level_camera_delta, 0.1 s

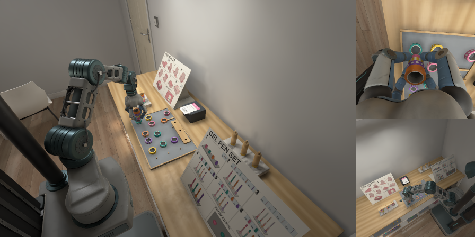R -289 679 870, 0 100 0, 96 0 -27, 36, tips 0 -27 157, 28 0 157, 0 28 157, -27 0 156. Base. Camera 757, -3 64 77, 100 5 0

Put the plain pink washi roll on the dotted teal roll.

R499501501500500500486t500506498i491500496m500490496r507500497 B500500500
